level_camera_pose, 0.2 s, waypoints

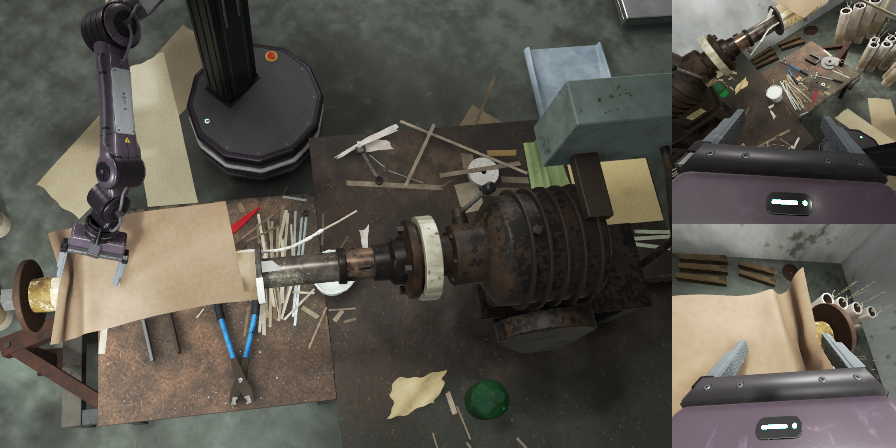R -477 1436 376, -35 76 -55, -92 -38 7, 107. L 147 1308 1073, -25 65 -71, -83 23 51, 110. Camera 2060, 4 94 33, 100 -5 0
R381859344465576445408462507107 L537827518475565429417523551110

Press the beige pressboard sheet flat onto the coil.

R381862345463576447409459506109 L537827518475566429417523551110
